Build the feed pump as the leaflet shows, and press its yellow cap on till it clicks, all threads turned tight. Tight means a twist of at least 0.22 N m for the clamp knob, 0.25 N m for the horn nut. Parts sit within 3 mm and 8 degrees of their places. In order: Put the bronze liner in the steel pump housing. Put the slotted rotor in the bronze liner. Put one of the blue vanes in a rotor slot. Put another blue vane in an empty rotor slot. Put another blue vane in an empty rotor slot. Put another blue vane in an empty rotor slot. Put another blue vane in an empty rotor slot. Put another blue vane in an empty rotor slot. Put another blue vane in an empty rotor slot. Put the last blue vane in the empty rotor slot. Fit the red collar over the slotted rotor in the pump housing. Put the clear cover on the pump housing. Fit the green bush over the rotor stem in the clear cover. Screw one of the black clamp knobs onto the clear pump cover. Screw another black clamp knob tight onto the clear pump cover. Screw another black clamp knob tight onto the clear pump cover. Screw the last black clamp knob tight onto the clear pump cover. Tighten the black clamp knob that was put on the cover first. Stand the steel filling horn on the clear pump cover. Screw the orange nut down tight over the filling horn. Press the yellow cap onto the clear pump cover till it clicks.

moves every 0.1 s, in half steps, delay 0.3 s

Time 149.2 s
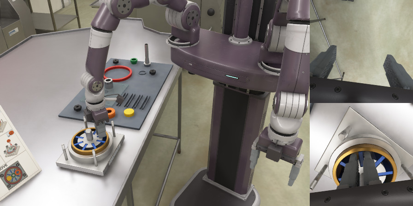C534 R441683480500600500548500412014e467564499 L572657401500600500579500439094e581536430

R491488600500494500500
R488494611500496500500
R484496611502496500500
R480496610502498500500
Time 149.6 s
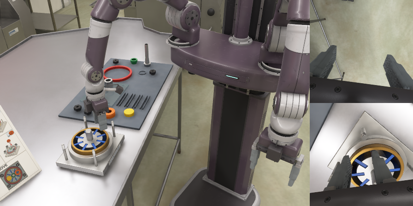C534 R440677490500600500550500414042e467558504 L572657401500600501579500439094e581536430

R477496612
R477494612502502500500
R483496613502504500500
R489496614502506500500
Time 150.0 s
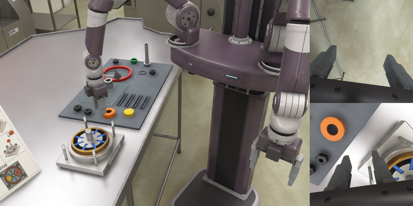C534 R436677514500600499552499415042e462555520 L572657401500600501579500439094e581536430

R497496615502506500500
R505496614502506500500
R512496612502506500500
R520496611502506500500
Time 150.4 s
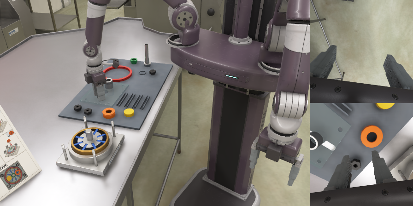C534 R433676538501600499549499413042e459554537 L572657402500600501579500439094e581536430

R528496612
R534496611502504500500
R539496606502504500500
R543496606
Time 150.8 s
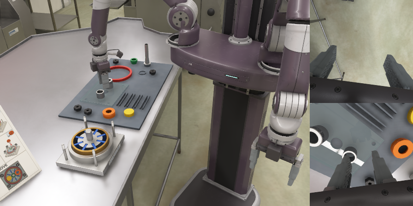C534 R436676562500600499546499411042e461554554 L572657402500600500579500439094e581536430

R545496607
R545496607
R542506600502498498500
R535526589502496498500
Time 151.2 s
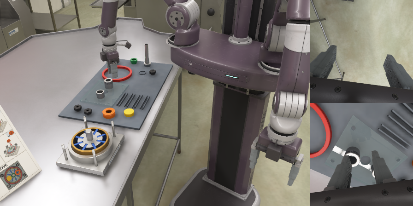C534 R444675585500600499544499410042e467553570 L572657402500600500579500439094e581537430

R524540566502496500500
R514544534
R505532511
hold
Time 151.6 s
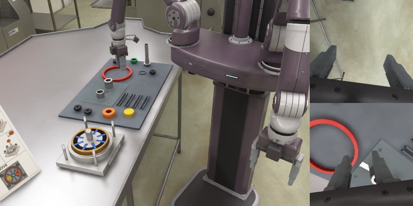C534 R452679605500600499546499411042e473557584 L572657402500600500579500439094e581537430

hold
R502498500
hold
R500506500500500500497
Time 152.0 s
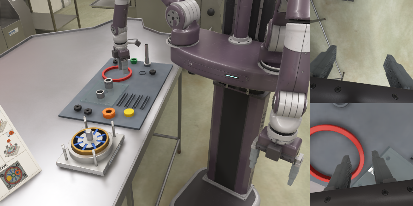C534 R453684608500600499546499411042e473564588 L572657402500600500579500439094e581536430

R494516497
R492528497500500500495
R493540495
R494540497
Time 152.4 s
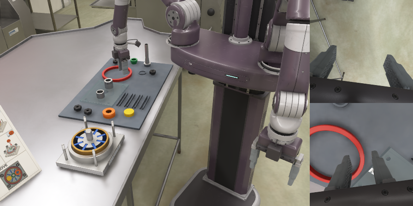C534 R453685608500600499546499411039e473564588 L572657402500600500579500439094e581536430

R498530498
R500518498
hold
hold
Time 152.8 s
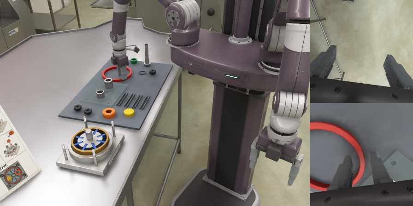C534 R451694607501600499546499411036e471571589 L572657402500600500579500439094e581536430

R502498500502500500464
hold
hold
hold
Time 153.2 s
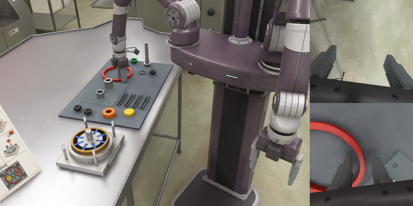C534 R451695607501600500546499411033e470574589 L572657402500600500579500439094e581536430

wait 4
R502498498
hold
R502498498
hold
hold
R502478498
R502454498
R499428492500498500500
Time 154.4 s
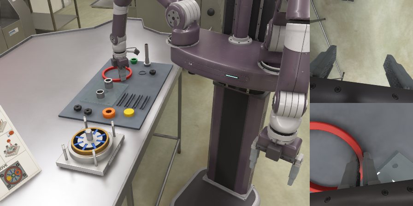C534 R451695607501600500546500411012e470574589 L572657402500600500579500439094e581536430

R495414479500494500500
R485430448500488500500
R475458414498482500500
R469476399498476500500
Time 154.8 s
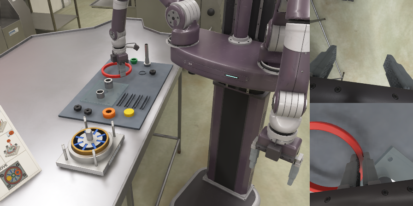C534 R451687606501600500547500412012e471566587 L572657402500600500579500439094e581537430

R465482395500474500500
R463484394500474502500
R463486396498472502500
R465486397498472500500
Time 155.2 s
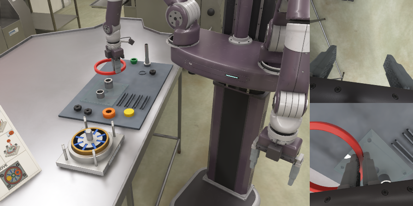C534 R446676591501600500558500418012e469555575 L572657402500600500579500439094e581536430

R469486395498472502500
R476486392498470502500
R482486391498470502500
R488486390498470502500
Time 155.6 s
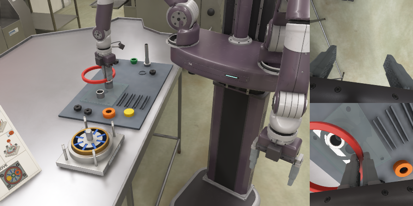C534 R438673568501600501573500432012e463552559 L572657402500600500579500439094e581536430

R496488389498470500500
R504488390498470500500
R512486391498472502500
R518486391498472502500
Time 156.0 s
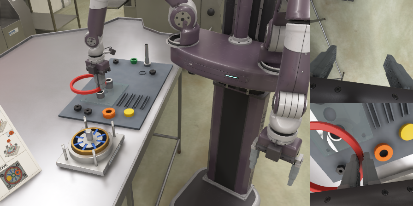C534 R434671545501600500587500450012e462550543 L572657402500600500579500439094e581536430

R524486392498470500500
R532486393498470500500
R538486396498472500500
R540486396498472500500
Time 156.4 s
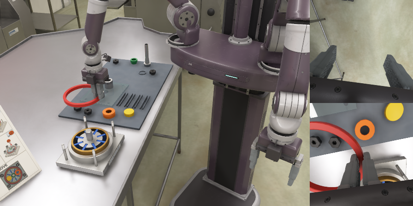C534 R435668521500600501595500470012e464548527 L572657402500600500579500439094e581536430

R540486396498472500500
R538488396498474502500
R537500402498476502500
R527536429498482500500
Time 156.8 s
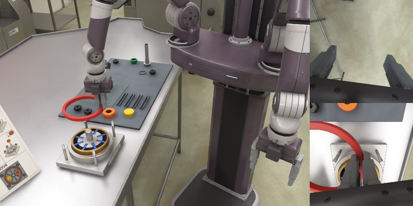C534 R443666499501600501600499491012e470546513 L572657401500600500579500439094e581536430

R515568460498490500500
R504568484
R500548498
R502524502
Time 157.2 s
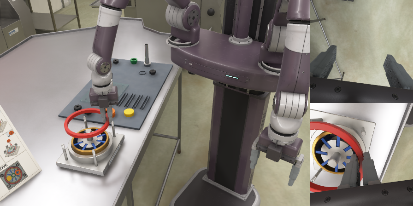C534 R450668479500600501600500509012e475549500 L572657401500600500579500439094e581536430

hold
hold
hold
R500498500
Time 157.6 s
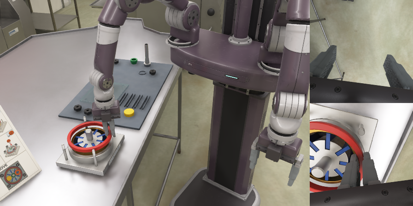C534 R450679477501600500599499510012e472558496 L572657401500600500579500439094e581536430

R500500500500504500500
R500500500500506500500
R500504500
R500508500
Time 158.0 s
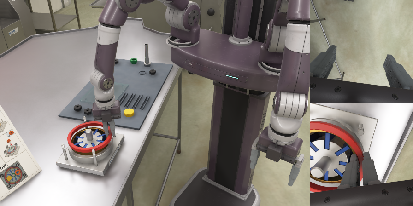C534 R451679477500600500599500510012e473559496 L572657401500600500579500439094e581536430

R500510500
R500508502
R502506502
R502506502
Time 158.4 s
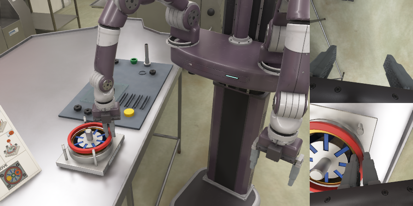C534 R450681476501600500600499507012e472560496 L572657401500600500579500439094e581536430

hold
hold
hold
R500498500500500500510
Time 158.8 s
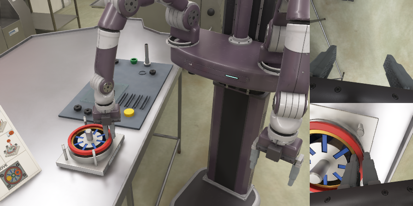C534 R450683477501600500600499507012e472562495 L572657401500600500579500439094e581536430

hold
hold
R502498502
R502490502
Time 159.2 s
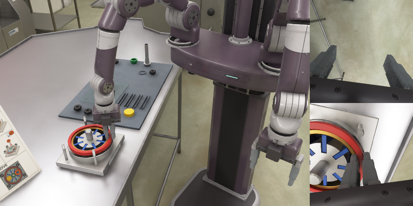C534 R450683476501600500600499507020e471562495 L572657401500600500579500439094e581536430

R502470502
R499448510500504500500
R493428525500512500500
R486430543500522500540
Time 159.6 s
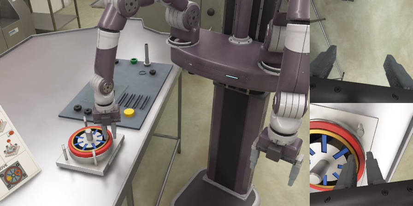C534 R450682476501600500600499507022e472561495 L572657401500600500579500439094e581536430

R482460558500532500540
R477488568500536500540
R475502571502538500512
R473504571502538500500
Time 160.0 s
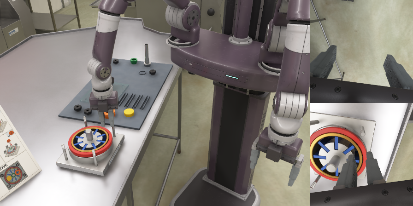C534 R449669481500600500600500499022e474550502 L572657401500600501579500439094e581536430

R475506569500538500500
R475506571500538500500
R475508571502538500500
R475508571502538500500
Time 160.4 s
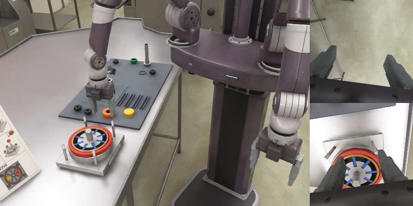C534 R443668496500600500596500471064e470548511 L572657401500600501579500439094e581536430

R479506572502538500500
R483506572502536500500
R484506575500536500500
R488506577500538500500
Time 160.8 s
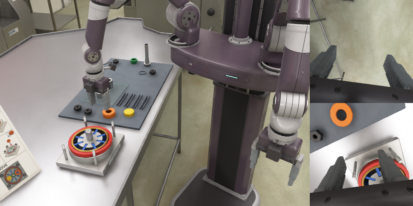C534 R437670511501600500583499445064e465549520 L572657402500600500579500439094e581536430

R492506576502538500500
R496506576502538500500
R498506576502538500500
R500506577502538500500
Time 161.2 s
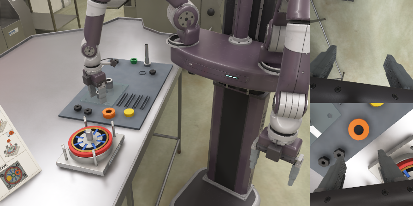C534 R434671527501600499565499424064e462550531 L572657402500600500579500439094e581536430

R504506575502538502500
R509506574502538502500
R511506574500536500500
R511506574500536500500
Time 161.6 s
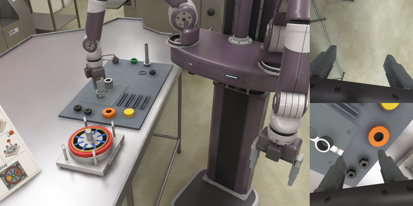C534 R433673543501600500540499408064e460552542 L572657402500600500579500439094e581536430

R511506572502538500500
R509508574502538500500
R504508575502538500500
R502506575502538500500
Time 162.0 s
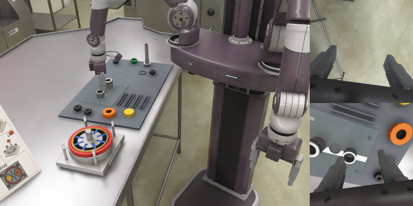C534 R434675559500600499513499401064e461553553 L572657402500600500579500439094e581536430

R501506573500536500500
R500506564500530500500
R500504550502522500500
R502500531502514500500
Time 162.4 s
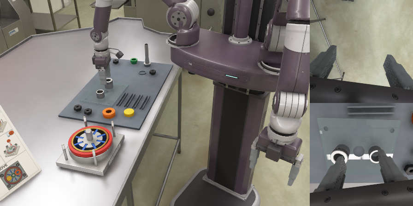C534 R435677575500600500484500401064e462556564 L572657402500600500579500439094e581537430

R502498512
hold
hold
R504512502500500500495
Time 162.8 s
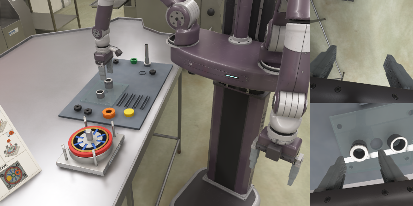C534 R435678586501600499466500406064e463559571 L572657402500600500579500439094e581537430

R503526504500500500494
R503536504
R504538502
R504534501
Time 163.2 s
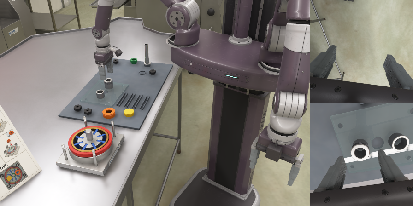C534 R435679586501600500466500406060e463560571 L572657402500600500579500439094e581536430

R502526500
R502514500
hold
hold
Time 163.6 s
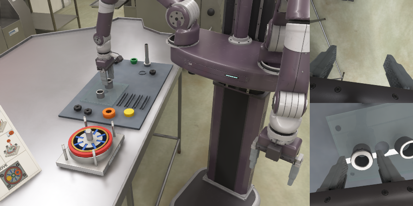C534 R435687587501600500466500406058e461567573 L572657402500600500579500439094e581536430

R502498500500500500460
R502498500500500500460
R502498500500500500460
R502498500500500500490
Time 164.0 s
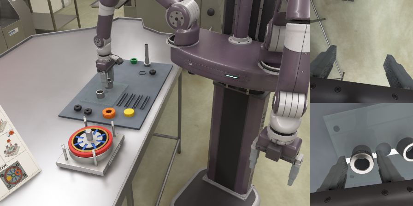C534 R435689587501600500466500406058e460568573 L572657402500600500579500439094e581536430

R502498500500500500490
R502498500500500500490
hold
hold
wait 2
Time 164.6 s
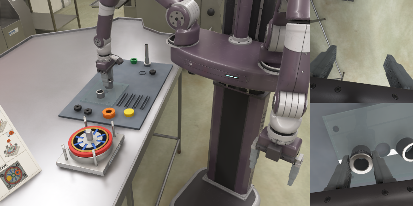C534 R435689587501600500466500406042e460569573 L572657402500600500579500439094e581536430

R502480500
R502458498
R500428488500500502500
R502412472
R503416444
R503436418
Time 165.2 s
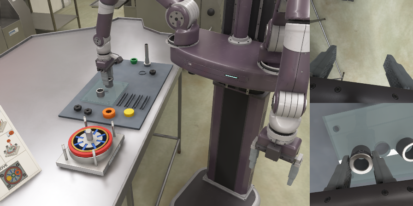C534 R435686587501600501466501406042e461565572 L571657402500600500579500439094e581537430

R498458403
R493470396
R491472396
R491472396496498501500
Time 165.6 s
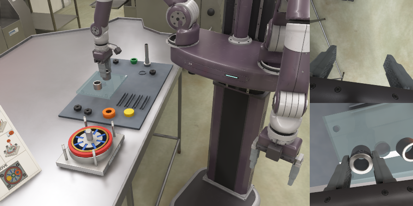C534 R435671576500600501466501406042e465551563 L572657402500600500579500439094e581537430

R493472394496496501500
R497472395498496502500
R501474395498496502500
R506472394496494501500
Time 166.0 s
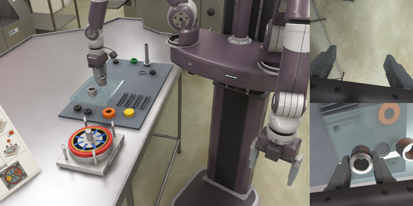C534 R433666554501600501466501406042e464546548 L571657402500600500579500439094e581536430

R510472394
R511472397
R510472394498498502500
R506472394
